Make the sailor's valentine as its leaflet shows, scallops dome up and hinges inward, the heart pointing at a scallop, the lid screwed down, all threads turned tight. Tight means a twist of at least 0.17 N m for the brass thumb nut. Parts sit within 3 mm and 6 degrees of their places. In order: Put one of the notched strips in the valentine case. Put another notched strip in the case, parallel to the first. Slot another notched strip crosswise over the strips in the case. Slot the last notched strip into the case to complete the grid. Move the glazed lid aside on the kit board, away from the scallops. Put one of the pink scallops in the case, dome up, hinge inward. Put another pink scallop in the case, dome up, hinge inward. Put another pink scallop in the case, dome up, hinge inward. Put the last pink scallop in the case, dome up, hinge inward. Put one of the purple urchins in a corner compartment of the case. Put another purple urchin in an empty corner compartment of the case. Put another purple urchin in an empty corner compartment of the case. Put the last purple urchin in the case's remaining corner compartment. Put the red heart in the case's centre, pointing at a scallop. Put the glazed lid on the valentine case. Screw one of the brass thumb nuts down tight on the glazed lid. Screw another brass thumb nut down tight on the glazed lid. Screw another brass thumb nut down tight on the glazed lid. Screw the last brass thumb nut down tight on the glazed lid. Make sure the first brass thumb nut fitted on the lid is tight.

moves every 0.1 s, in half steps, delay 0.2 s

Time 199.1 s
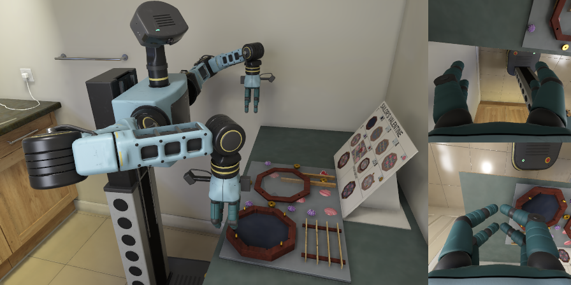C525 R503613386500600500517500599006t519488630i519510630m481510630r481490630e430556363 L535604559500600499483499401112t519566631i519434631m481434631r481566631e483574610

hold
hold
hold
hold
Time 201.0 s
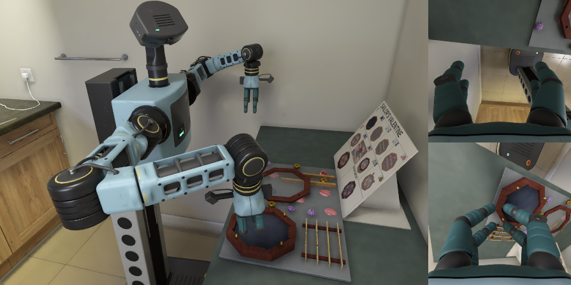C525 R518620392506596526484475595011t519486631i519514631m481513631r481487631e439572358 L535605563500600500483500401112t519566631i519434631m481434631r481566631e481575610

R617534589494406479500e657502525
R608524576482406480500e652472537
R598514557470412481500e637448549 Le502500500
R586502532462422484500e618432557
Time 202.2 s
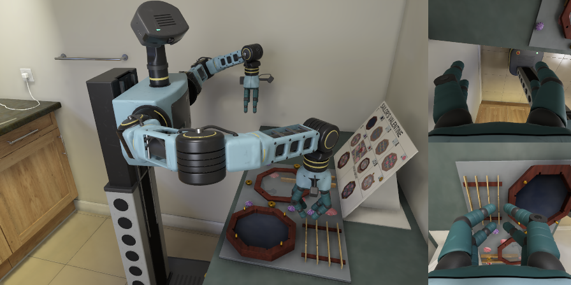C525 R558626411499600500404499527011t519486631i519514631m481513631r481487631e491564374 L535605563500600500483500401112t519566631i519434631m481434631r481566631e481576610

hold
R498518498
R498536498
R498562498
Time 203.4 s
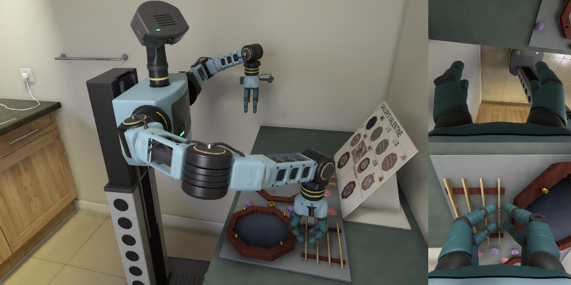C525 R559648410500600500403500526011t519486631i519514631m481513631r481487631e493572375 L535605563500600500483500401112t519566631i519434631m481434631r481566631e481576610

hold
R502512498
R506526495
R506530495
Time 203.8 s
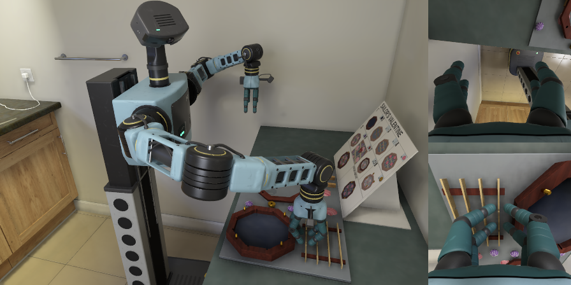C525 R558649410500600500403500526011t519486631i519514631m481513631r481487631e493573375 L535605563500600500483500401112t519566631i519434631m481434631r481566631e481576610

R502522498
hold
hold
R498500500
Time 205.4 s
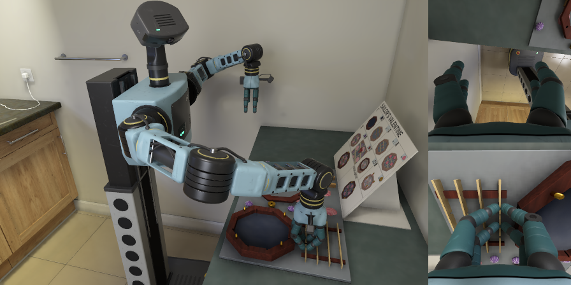C525 R559654410500600500403500526000t519493632i519509632m481509632r481492632e494575376 L535605563500600500483500401112t519566631i519434631m481434631r481566631e481576610

Rt500512494i500480489m500481490r500519490
Ri500481490
R498492498m500483491
R498482498
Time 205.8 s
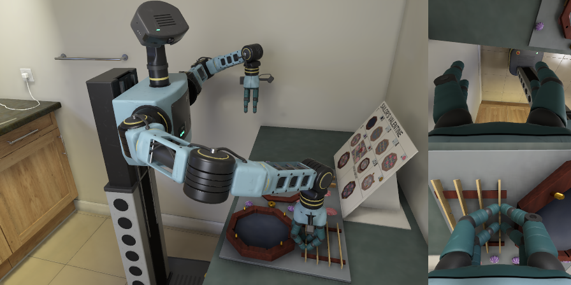C525 R559654410500600500403500526000t519493630i519507631m481507631r481493631e494575376 L535605563500600500483500401112t519566631i519434631m481434631r481566631e481576610

R498470498e496482498
R494460501 Le502496500
R484452504
R467448507
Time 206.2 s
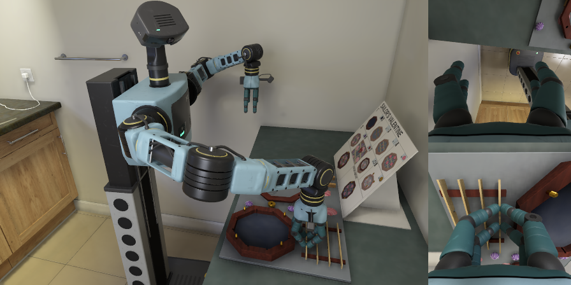C525 R559651410500600500403500526000t519493630i519507631m481507631r481493631e494573375 L535605563500600500483500401112t519566631i519434631m481434631r481566631e481576610

R435454514
R404462522
R380478530
R371490533
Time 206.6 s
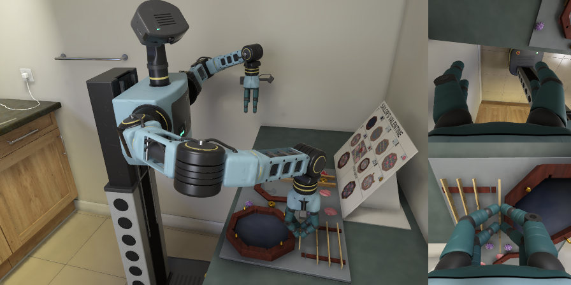C525 R552642411501600500403501526000t519493630i519507631m481507631r481493631e490569372 L535605563500600500483500401112t519566631i519434631m481434631r481566631e480576610

R374504531
R388516527
R414528521
R441534516
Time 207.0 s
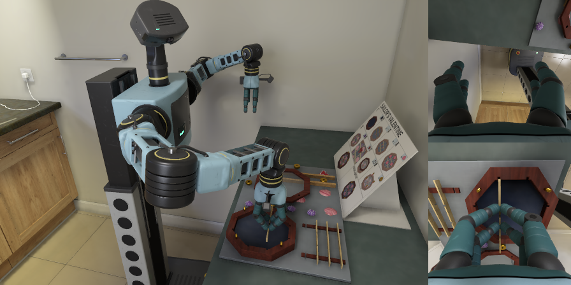C525 R531641416501600500403502526000t519494630i519507631m481507631r481493631e478568365 L534605563500600500483500401112t519566631i519434631m481434631r481566631e481576610

R467526509
hold
hold
hold
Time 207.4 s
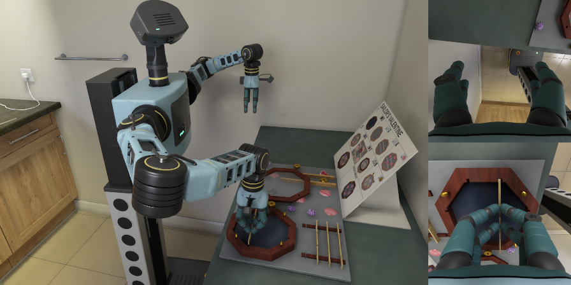C525 R521646419501600500403501526000t519494630i519507631m481507631r481493631e473571363 L535605563500600500483500401112t519566631i519434631m481434631r481566631e481576610

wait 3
R498500498
R500500498
hold
hold
R498500500
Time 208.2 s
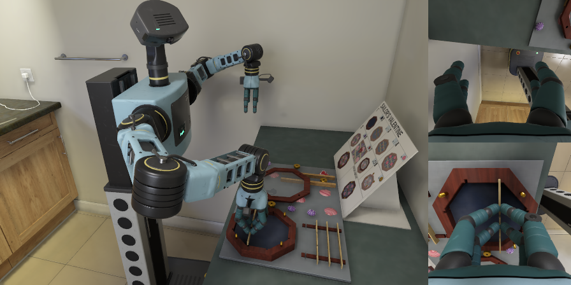C525 R521646419500600500403500526000t519494630i519507631m481507631r481493631e473571362 L535605563500600500483500401112t519566631i519434631m481434631r481566631e481576610

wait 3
R498500502500502500500
R498502502
R498506502
R498508500
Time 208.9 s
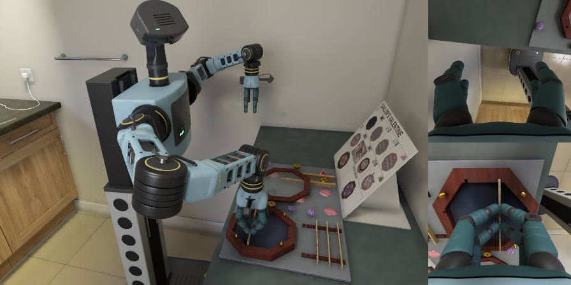C525 R521646419500600500404500526000t519494630i519507631m481507631r481493631e473571363 L535605563500600500483500401112t519566631i519434631m481434631r481566631e481576610

R498508500
R498508500
R498510500
R498512500
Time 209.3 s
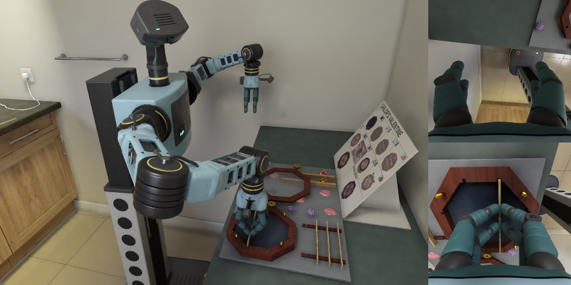C525 R521647419500600500404500527000t519494630i519507631m481507631r481493631e473572363 L535605563500600500483500401112t519566631i519434631m481434631r481566631e481576610

R498512500
R498512498
R498512498
hold
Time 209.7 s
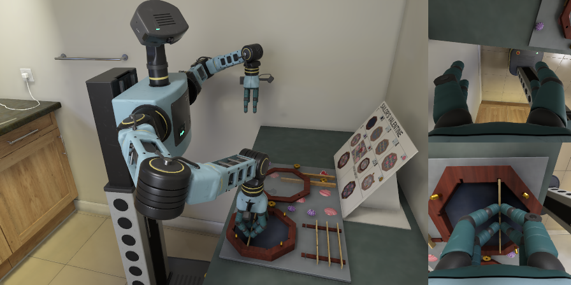C525 R521650419500600500404500527000t519494630i519507631m481507631r481494631e474572363 L535605563500600500483500401112t519566631i519434631m481434631r481566631e481576610

R498504500
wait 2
Rt500505498i500490496m500491496r500509496
Rt500501500i500501500m500501500r500501500
Rt500498500i500502500m500502500r500498500
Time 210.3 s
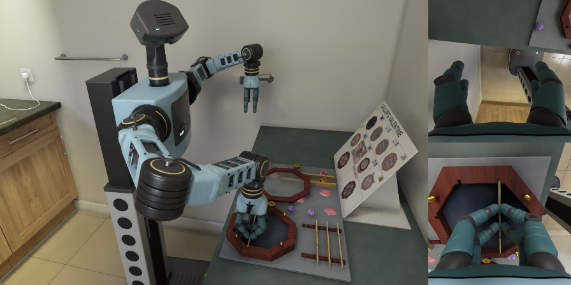C525 R521651419500600500404500527000t519493631i519508631m481508631r481493631e474573363 L535605563500600500483500401112t519566631i519434631m481434631r481566631e481576610

Rt500496500i500504500m500504500r500496500
Rt500494500i500506500m500505500r500494500
Rt500495500r500494500
Ri500503500r500496500
Rr500499500
hold
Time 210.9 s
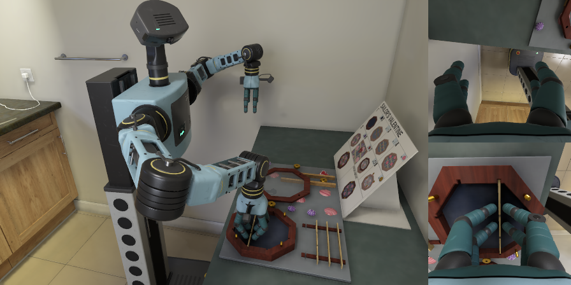C525 R521651419500600500404500527010t519487631i519513632m481513631r481487631e474573363 L535605563500600500483500401112t519566631i519434631m481434631r481566631e481576610

hold
R498490500
R502480498
R514470495
R531466491e513480507
R559470484
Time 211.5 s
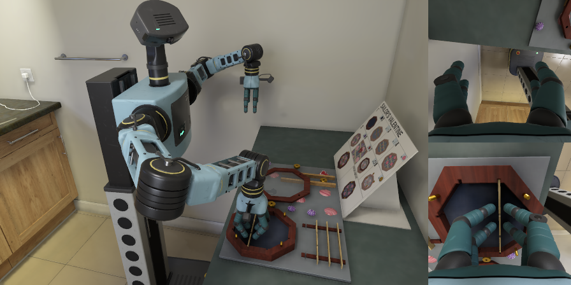C525 R521650419500600500404500527012t519486631i519514631m481514631r481486631e474573363 L535605563500600500483500401112t519566631i519434631m481434631r481566631e481576610

R584476478
R604486472
R613492469
R615498468
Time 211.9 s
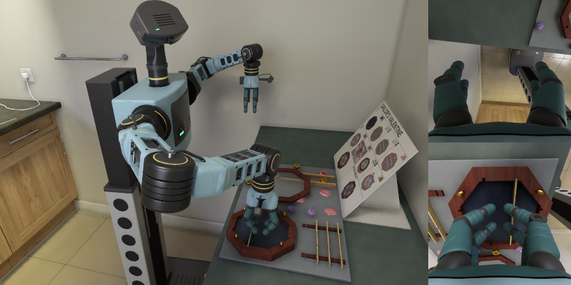C525 R530645417500600500404500527012t519486631i519514631m481514631r481486631e478570365 L535605563500600500483500401112t519566631i519434631m481434631r481566631e481576610

R613504469
R606510471
R594516475e559510546
R570524481
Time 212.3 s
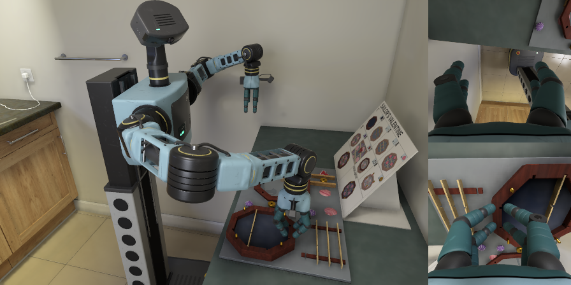C525 R550644412499600500404499527012t519486631i519514631m481514631r481486631e488570371 L535605563500600500483500401112t519566631i519434631m481434631r481566631e481576610

R547526487
R523522492
hold
hold
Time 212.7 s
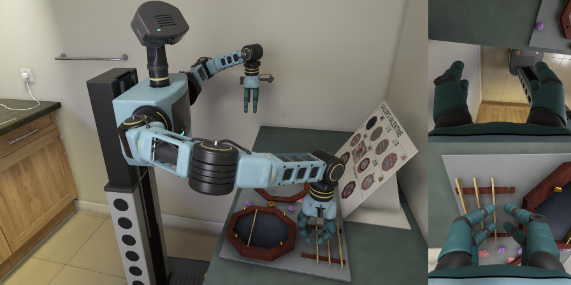C525 R564647409499600501404499527012t519486631i519514631m481514631r481486631e497572378 L535605563500600500483500401112t519566631i519434631m481434631r481566631e481576610

hold
hold
R500512498
R500526496
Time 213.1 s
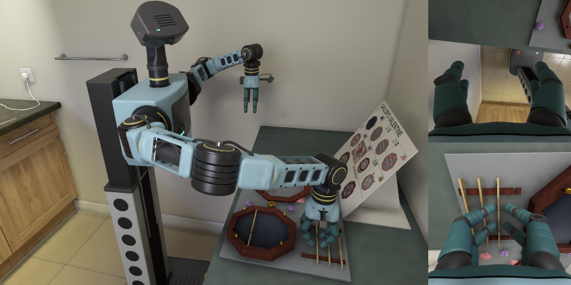C525 R566649408500600500404500527012t519486631i519514631m481514631r481486631e498573379 L535605563500600500483500401112t519566631i519434631m481434631r481566631e481576610

R500530498
R498522498
hold
hold
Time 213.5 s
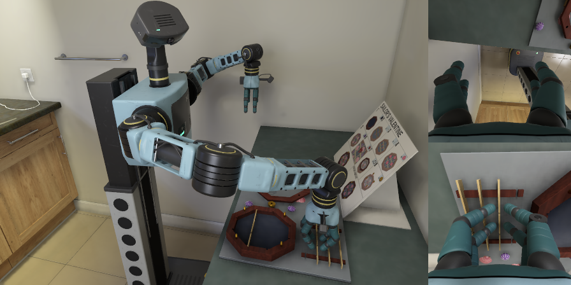C525 R566652408500600500404500527012t519486631i519514631m481514631r481486631e498575380 L535605563500600500483500401112t519566631i519434631m481434631r481566631e481576610

hold
R498500500t500504500i500494499m500495500r500505500
R500500500
Rt500504500i500494500m500495500r500505500
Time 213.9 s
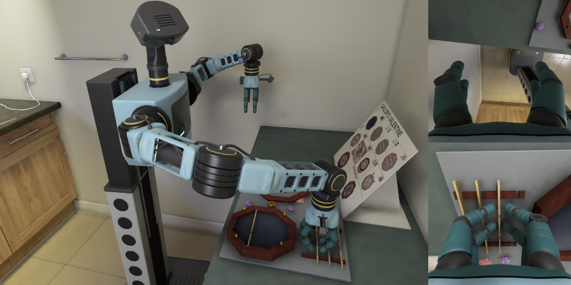C525 R566654408500600500404500527012t519486631i519514631m481514631r481486631e498575380 L535605563500600500483500401112t519566631i519434631m481434631r481566631e481576610

Rt500504500i500495500m500495500r500505500
Rt500504500i500496500m500495500r500505500
Rt500504500i500500499m500499500r500501500
R498500498t500503498i500493496m500493496r500507496
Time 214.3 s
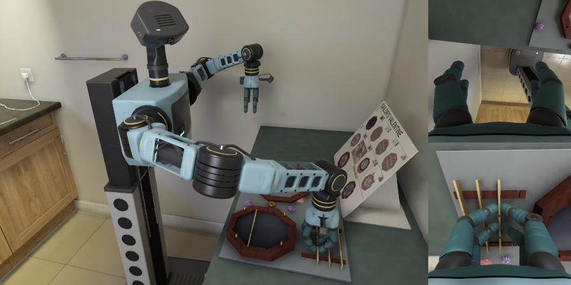C525 R566654408500600500404500527001t519491631i519508631m481509631r481492632e499575380 L535605563500600500483500401112t519566631i519434631m481434631r481566631e481576610

R498498498t500507495i500485492m500485492r500515492
R498492498t500511494i500479489m500480489r500520489
R498482500i500481491r500519490
R498470500
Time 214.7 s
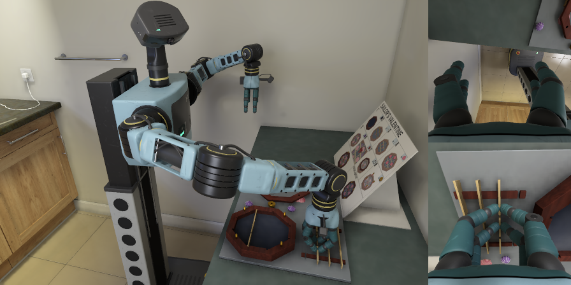C525 R566654408500600500404500527000t519493630i519507630m481507631r481493631e499575380 L535605563500600500483500401112t519566631i519434631m481434631r481566631e481576610

R496460500
R488454501
R474452505
R445454512
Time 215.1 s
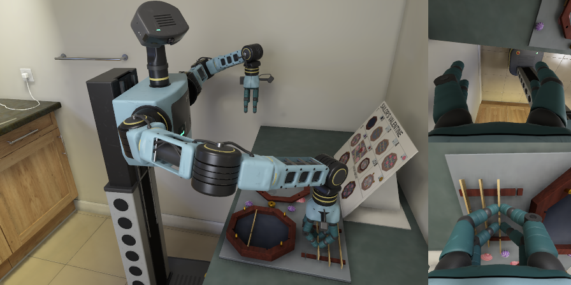C525 R566649408500600500404500527000t519493630i519506631m481507631r481493631e498573379 L535605563500600500483500401112t519566631i519434631m481434631r481566631e481576610

R418462520
R394476527
R386490529e438488458
R390506527e444494465
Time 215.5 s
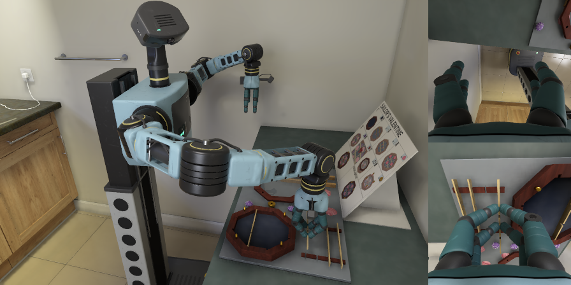C525 R556641410501600500404501527000t519493630i519506631m481507631r481493631e492570374 L535605563500600500483500401112t519566631i519434631m481434631r481566631e481576610

R402516524
R425526517
R449532511
R473524507
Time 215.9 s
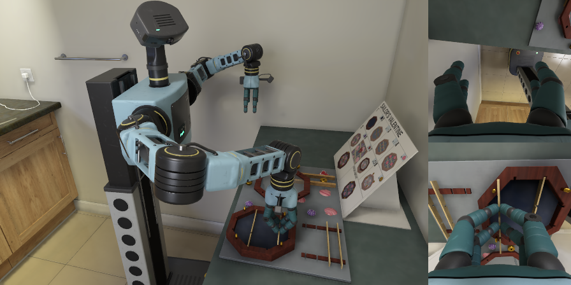C525 R538642414501600500404501527000t519493630i519506631m481507631r481493631e482568367 L535605563500600500483500401112t519566631i519434631m481434631r481566631e481576610

hold
hold
R498500500
hold
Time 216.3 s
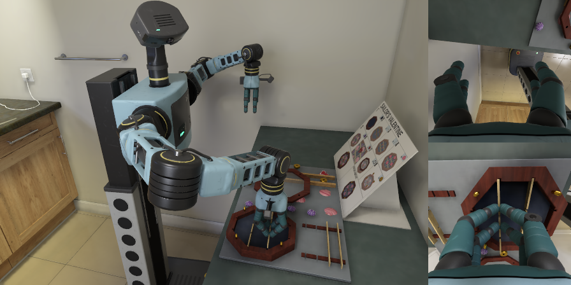C525 R534646415500600500404500527000t519493630i519506631m481507631r481493631e479570366 L535605563500600500483500401112t519566631i519434631m481434631r481566631e481576610

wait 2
R496500500500502500500
R496502500
R496506500
R498508498
R498508498
